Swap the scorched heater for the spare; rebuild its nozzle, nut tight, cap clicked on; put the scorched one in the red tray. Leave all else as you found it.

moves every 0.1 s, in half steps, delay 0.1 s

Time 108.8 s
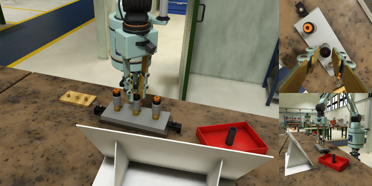C533 R498620438500600500415500447038e493451520

R500500500500416500500
R500500500500416500500
R500500500500418500500
R500500500500418500500
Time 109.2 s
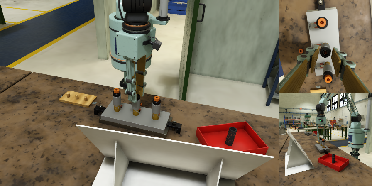C533 R498620438500600500460500408038e493451520

R500500500500418500500
R500500500500416500500
R500500500500418500500
R500500500500418500500
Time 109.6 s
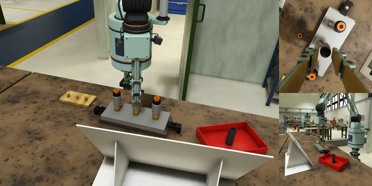C533 R498620438500600500520500402038e493451520

R500500500500418500500
R500500500500418500500
R500500500500418500500
R500500500500416500500
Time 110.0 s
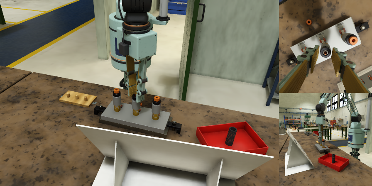C533 R498620438500600500572500431038e493451520

R500500500500416500500
R500500500500418500500
R500500500500418500500
R500500500500418500500
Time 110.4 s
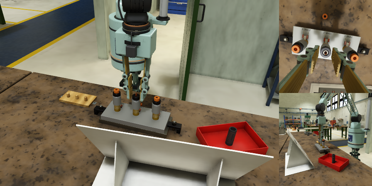C533 R498620438500600500599500485038e493451520

R500500500500418500500
R500500500500418500500
R500500500499418501500
R500500500499418501500
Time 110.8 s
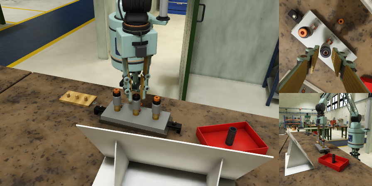C533 R498620438500600500590500544038e493451520

R500500500500418500500
R500500500500416500500
R500500500500416500500
R500500500500418500500
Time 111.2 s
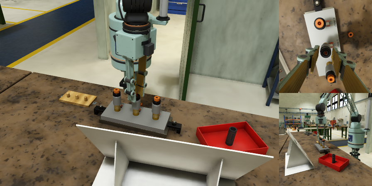C533 R498620438500600500548500588038e493451520

R500500500500418500500
R500500500500418500500
R500500500500418500500
R500500500500420500500
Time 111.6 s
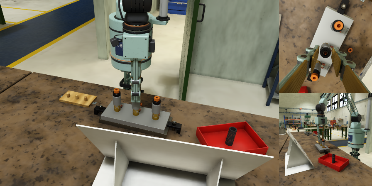C533 R499620438500600500489500599038e493451520

R500500500500434500500
R500500500500454500479
R500500500500476500500
R500500500500492500500
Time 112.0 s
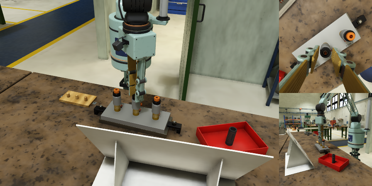C533 R498620438500600500448500586037e493451520

hold
R500500500500500500500
hold
hold
hold
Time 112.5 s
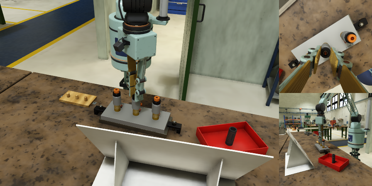C533 R499620438500600500447500585027e493451520

hold
R500500500500534500500
R500500500500568500500
R500500500500584500500
R500500500500582500500
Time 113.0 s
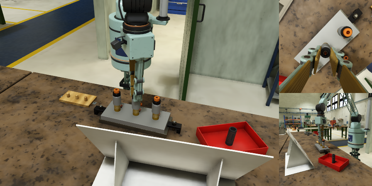C533 R498620438500600500484500599027e493451520

R500500500500582500500
R500500500500582500500
R500500500500584500500
R500500500500582500500
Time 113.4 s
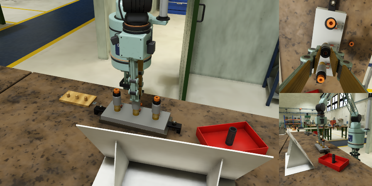C533 R499620438500600500543500590027e493451520

R500500500500582500500
R500500500500582500500
R500500500500582500500
R500500500500584500500
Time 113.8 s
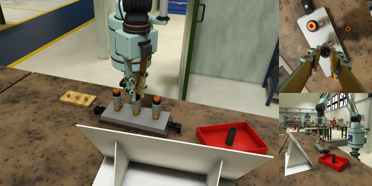C533 R499620438500600500587500550027e493451520

R499500499500584500500
R499500499500582500500
R499500499500582500500
R499500499500582500500
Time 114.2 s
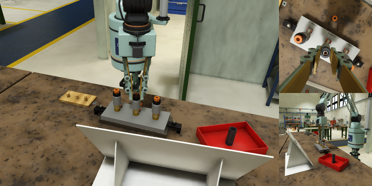C533 R499620438500600500600500498027e493451520

R499500499500584500500
R499500499500584500500
R499500499500582500500
R499500499500582500500
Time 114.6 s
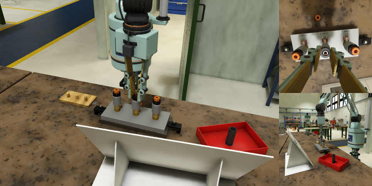C533 R499620438500600500576500435027e493451520

R499500499500582500500
R499500499500584500500
R499500499500584500500
R499500499500582500500
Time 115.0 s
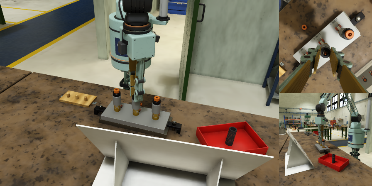C533 R499620438500600500525500403027e493451520

R497500500500582500500
R497500500500582500500
R497500500500584500500
R497500500500582500500
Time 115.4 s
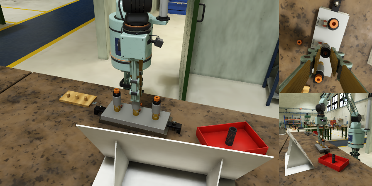C533 R499621438500600500465500406027e493451520

R499500501500582500500
R499500501500580500500
R499500501500566500500
R499500501500548500511
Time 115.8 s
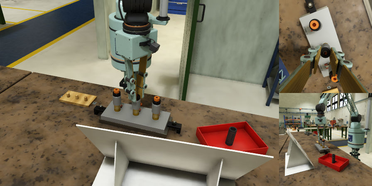C533 R499621438500600500421500439027e493451520

R499500501500526500500
hold
hold
hold
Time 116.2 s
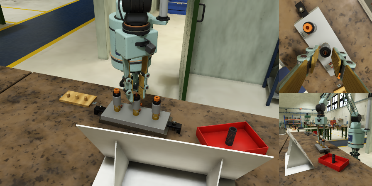C533 R498621438500600500414500449038e493451520

hold
R500500500500466500500
R500500500500432500500
R500500500500416500500
R500500500500416500500
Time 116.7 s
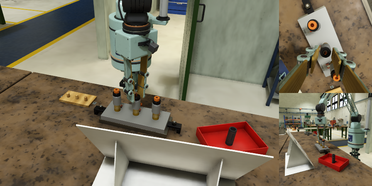C533 R498621438500600500434500425038e493451520

R500500500500418500500
R500500500500418500500
R500500500500418500500
R500500500500418500500
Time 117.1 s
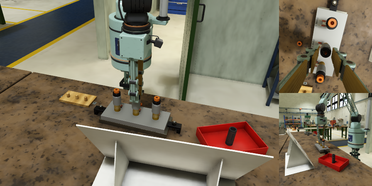C533 R498621438500600500490500401038e493451520

R500500500500418500500
R500500500500416500500
R500500500500416500500
R499500499500418500500
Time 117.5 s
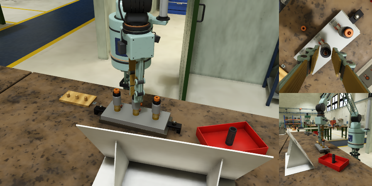C533 R498621438500600500542500409038e493451520

R499500499500418500500
R500500500500418500500
R501500501500418500500
R500500500500418500500
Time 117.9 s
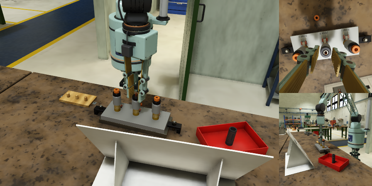C533 R498621438500600500590500456038e493451520

R500500500500418500500
R500500500500418500500
R500500500500418500500
R500500500500416500500
